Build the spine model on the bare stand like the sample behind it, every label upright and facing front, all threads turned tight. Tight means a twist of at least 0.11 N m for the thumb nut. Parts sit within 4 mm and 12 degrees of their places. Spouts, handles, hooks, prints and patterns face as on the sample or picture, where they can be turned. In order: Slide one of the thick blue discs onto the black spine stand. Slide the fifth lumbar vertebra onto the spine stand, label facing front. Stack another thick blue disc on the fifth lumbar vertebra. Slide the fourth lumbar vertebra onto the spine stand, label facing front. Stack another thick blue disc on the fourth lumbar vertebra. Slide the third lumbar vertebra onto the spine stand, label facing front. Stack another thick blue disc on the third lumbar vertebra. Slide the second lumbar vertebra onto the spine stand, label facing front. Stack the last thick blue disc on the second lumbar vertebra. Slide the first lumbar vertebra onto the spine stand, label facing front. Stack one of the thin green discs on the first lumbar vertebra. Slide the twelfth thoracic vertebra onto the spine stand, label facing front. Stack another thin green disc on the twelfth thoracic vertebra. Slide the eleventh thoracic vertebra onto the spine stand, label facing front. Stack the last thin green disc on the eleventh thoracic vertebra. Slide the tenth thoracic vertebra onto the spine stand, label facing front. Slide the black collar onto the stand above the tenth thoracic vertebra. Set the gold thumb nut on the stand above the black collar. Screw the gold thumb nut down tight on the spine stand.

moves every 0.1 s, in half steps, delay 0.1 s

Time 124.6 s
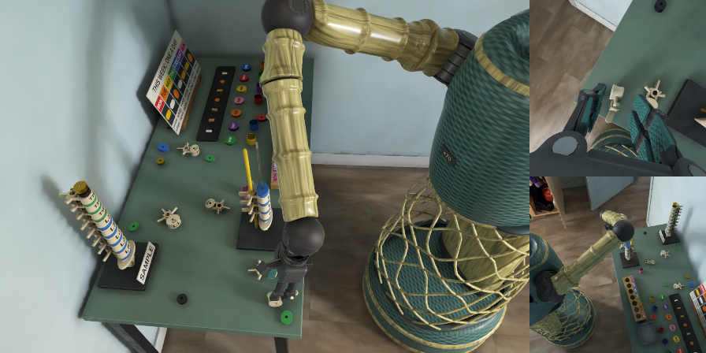C550 R489738361474597498489499599048e503616462

hold
hold
hold
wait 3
R497510500498500501497
R494522500
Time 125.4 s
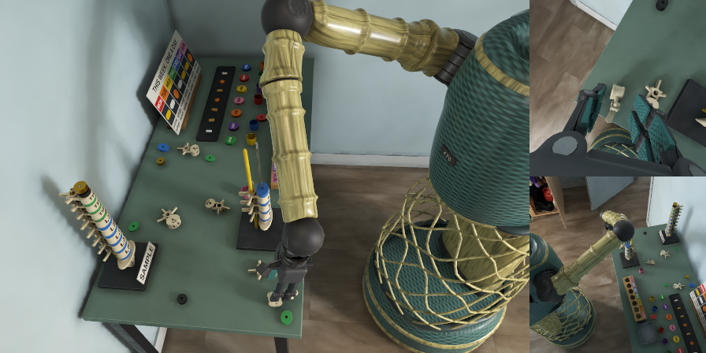C550 R489739361474597497489500599045e503617462

R490538498e491528492
R487550498e487538490
R487552498
R487542498
R494528500
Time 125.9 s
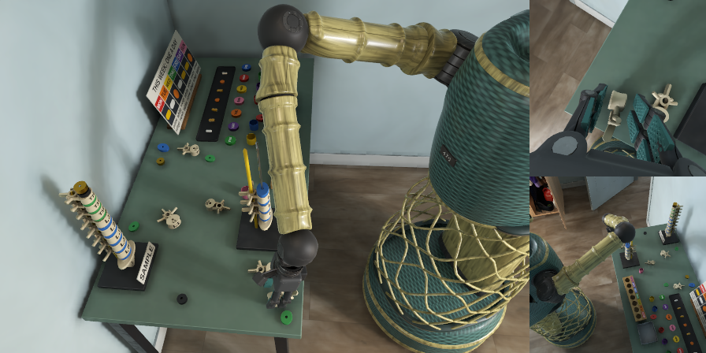C550 R486751360474597497488500599045e501625459

R497512500
R500504500
hold
hold
hold
R500500500500500500470
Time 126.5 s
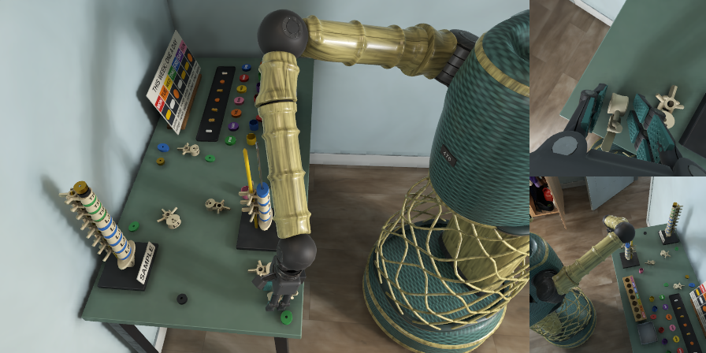C550 R486753360474596497488500599045e500626458

hold
hold
hold
hold
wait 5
R500494500
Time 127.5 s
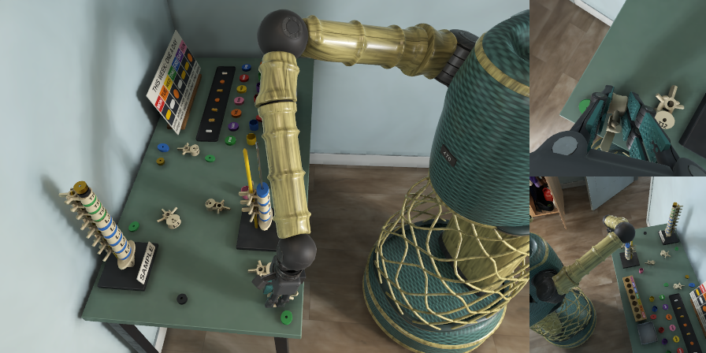C550 R486753360474596497488500599025e500626458

R500486500
R500470500
R500452500e504478517
R493440501506498500500e507474515
R481438506517496501500e513470494
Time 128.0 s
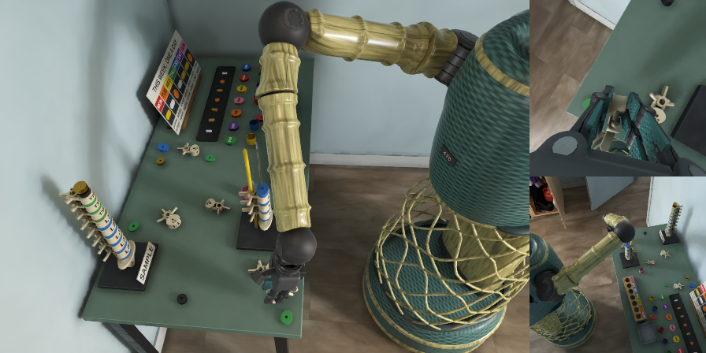C550 R485743361474596498488499599025e502620461

R465446511525498502500e516474476
R452462517532496504500e516484463
R441482527536494506500e513498457
R431492533538494507500e512506453
R428504535538494507500e508516451
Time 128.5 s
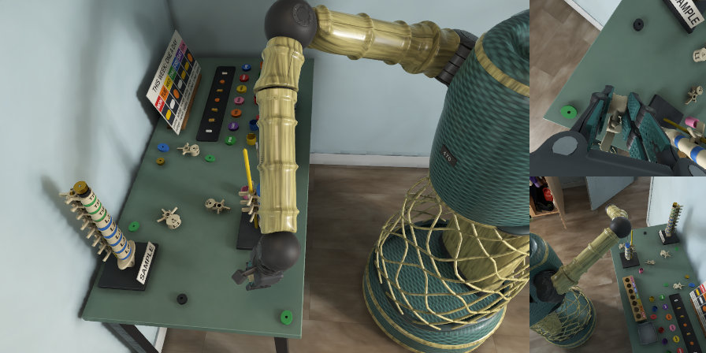C550 R471734367470592525484469594025e505618452

R424514534536494509500e506526448
R418524530536494509500e504538444
R417532523533494508500e503548439
R432538516528496508500e503552442
R455544509522496507500e503554451
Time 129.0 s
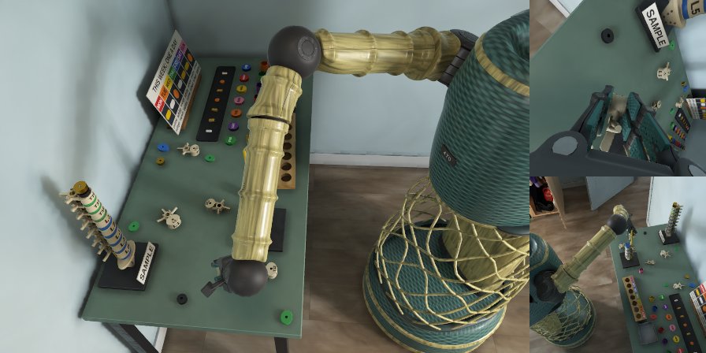C550 R450741374464578550483441579025e506629438

R476548502515496505500
R492544499
R498532501
R500518500
R502510499
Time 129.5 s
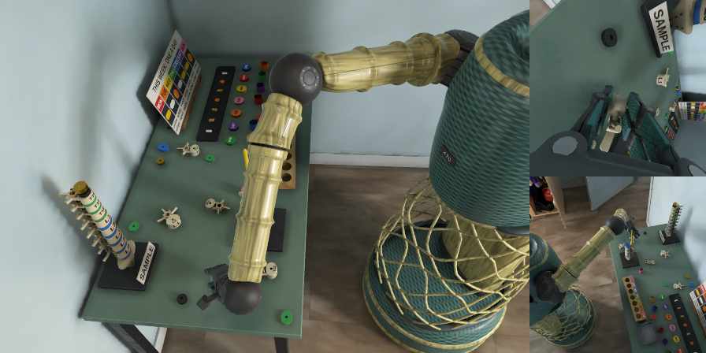C550 R447751374461574555483436575025e506637432

hold
R500500500
hold
hold
hold
R500504500
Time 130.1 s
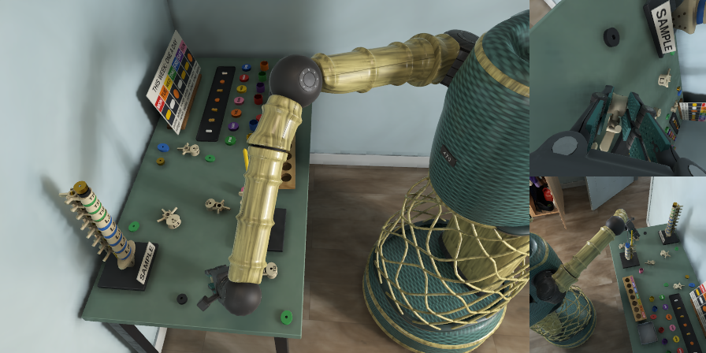C550 R447751374461574555483436575025e506637432

R500510500
R500510500
R500506500
hold
R503502500
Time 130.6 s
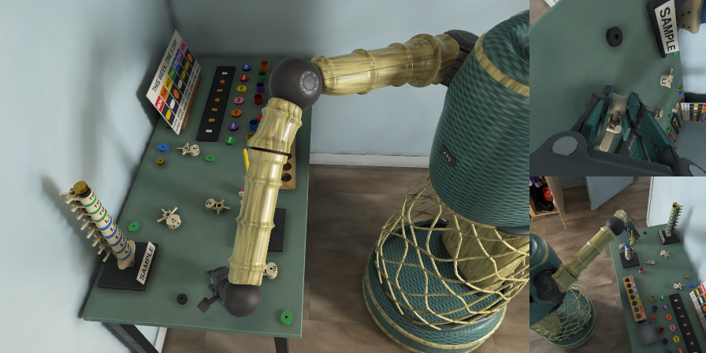C550 R447753374461574555483436575025e506639431

hold
R500500500
hold
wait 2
R498500501
hold
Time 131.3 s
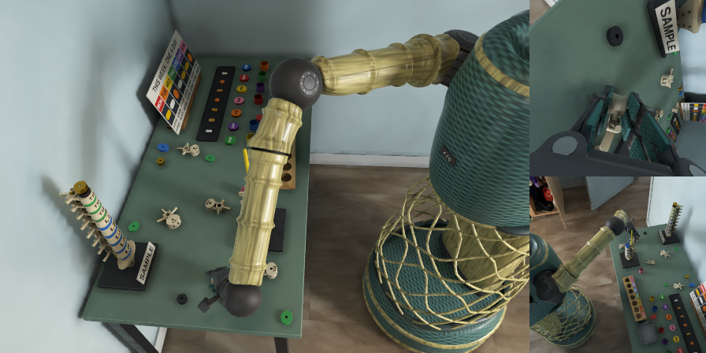C550 R447753374461574555483436575025e506639431

hold
hold
R501500502500500500512
hold
R500500500
hold
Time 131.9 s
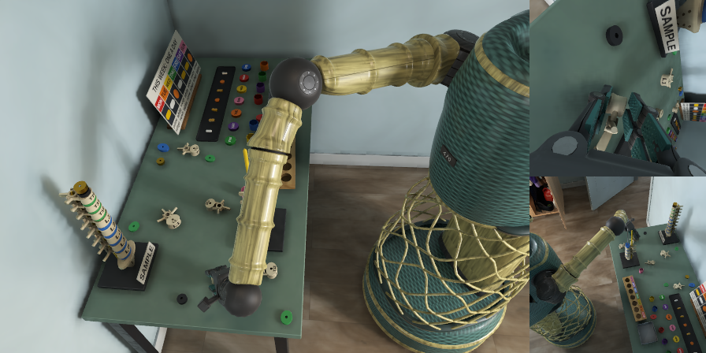C550 R447754375461574555483436575038e506639431

hold
hold
R502498496e497504503
R504498486
R506500476
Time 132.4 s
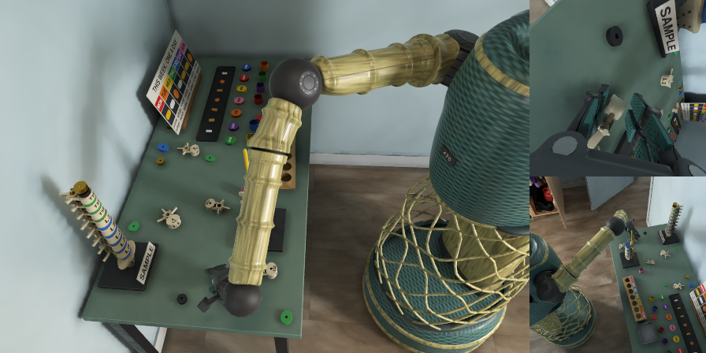C550 R447753374461574555483436575037e506639431

R508500467
R507498462
R510498462e509516477
R509498464
R509500464
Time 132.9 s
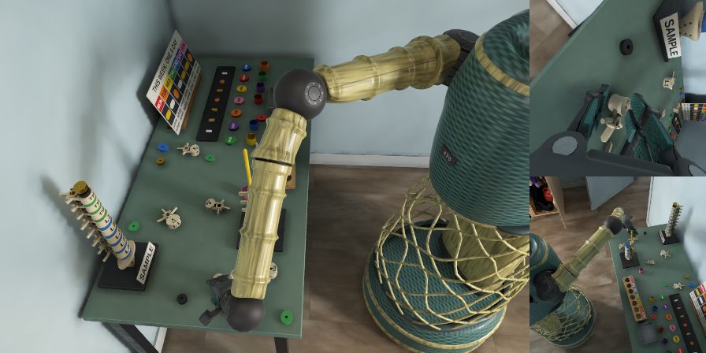C550 R449753364461574555483436575037e509643424

R510494462497500500500
R509486464494500500500
R505472472487500498500
R504462486478500495500e484464546
R502454496471500493500
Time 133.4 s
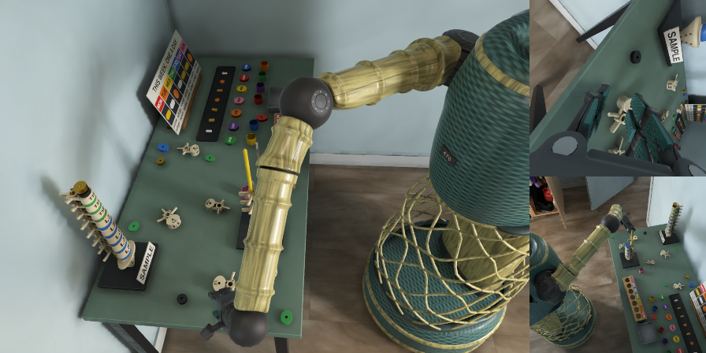C550 R451748355462580547482443581037e509640424

R500456500472500492500
R499462498476500494500
R500470497482500497500
R502480499487500498500
R500488500493500498500
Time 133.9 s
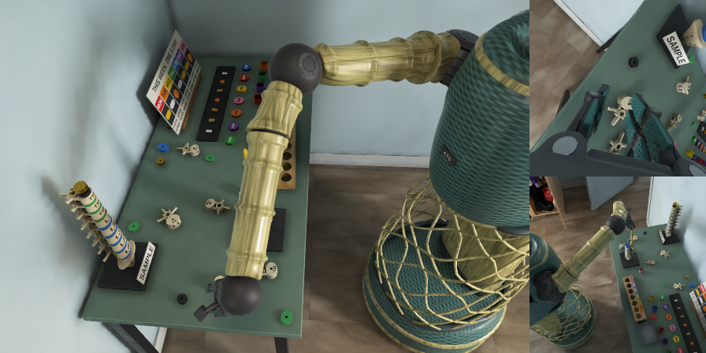C550 R451739355466589531480461590037e506631437

hold
hold
hold
hold
hold
hold
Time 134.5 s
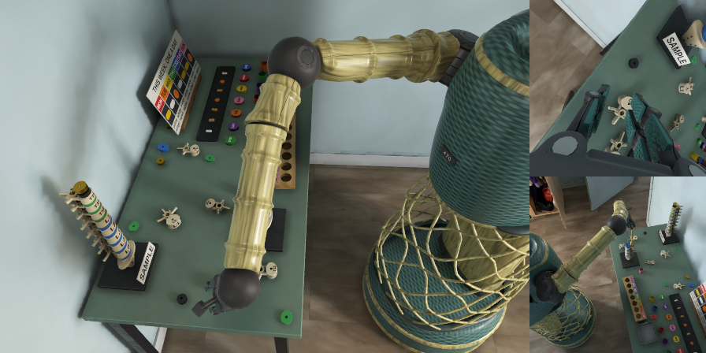C550 R451738355466589529480463590037e506630438

R498492501500496500521
R497484503497492500500
R495470504496486501500e495480528
R494458505494478502500e496470538
R491448508494470502500e497458549
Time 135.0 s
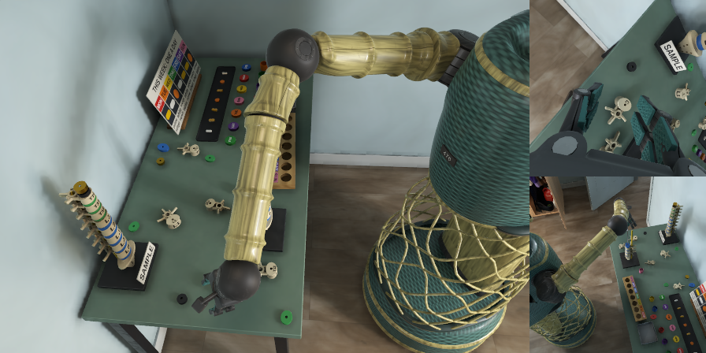C550 R450732356463590523470465589058e505625444

R489440512494466502500e497456561
R486438514491464502500
R487444516490464501500
R489448518492464499500
R489452518493462498500e492482577
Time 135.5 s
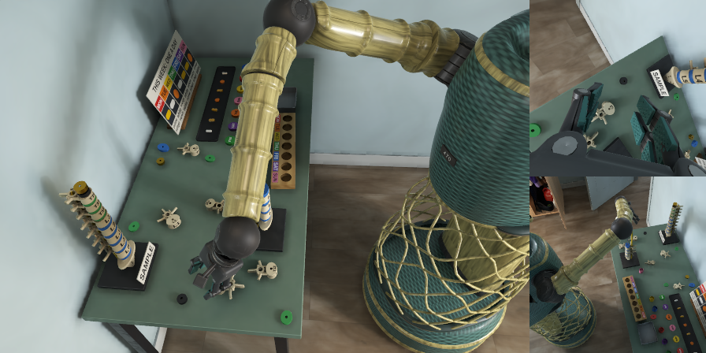C550 R447716360457590502442470576058e504614462

R489458518493462498500e489494580
R488462520493464498500e489500580
R491468521493464498500
R493474522492464497500
R493480519492464497500
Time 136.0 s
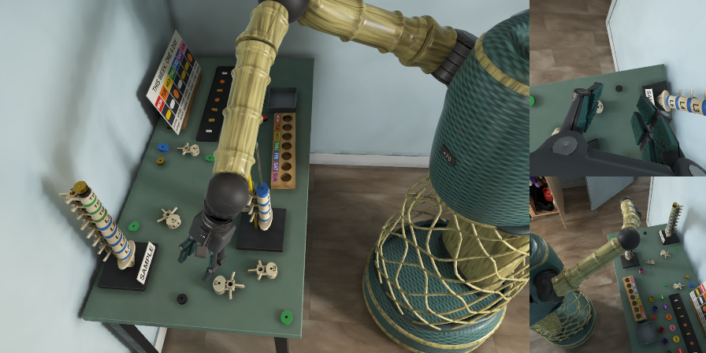C550 R444706365461590482418476552058e501614483

R493484519495462497500e487528569
R496490520495462497500e486536564
R496494520493464495500e488540560
R497498518493464495500e487544553
R497504515493464495500e486550549
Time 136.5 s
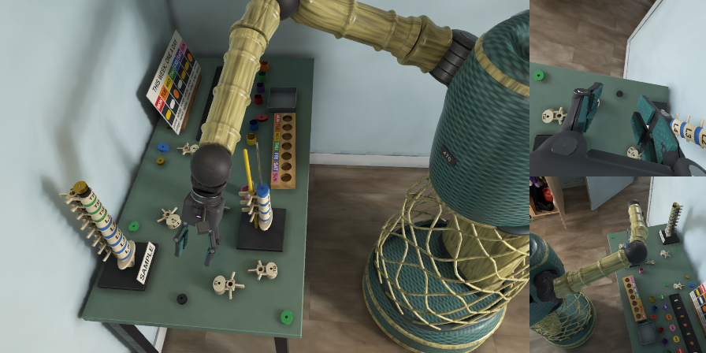C550 R443704371474590465404481522058e498624500

R499508514495462494500
R500512513495462494500
R500516513493464495500
R502520512495464494500
R502526509495464494500e486566514
